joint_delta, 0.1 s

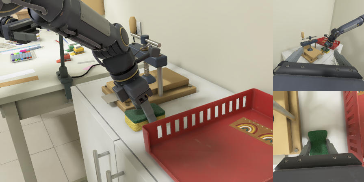R joints 5 45 22 92 119 -44 51, 586 -138 27, 35 0 -94, 0 -100 0, 51. L joints 25 9 -8 129 85 70 30, 425 198 211, 64 -76 -7, -77 -64 -1, 110. Torso joints 429. Camera 287 -719 396, 39 82 -42, 89 -46 -7

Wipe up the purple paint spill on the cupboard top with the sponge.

R502511502482504495489499 L500500500500500500500500
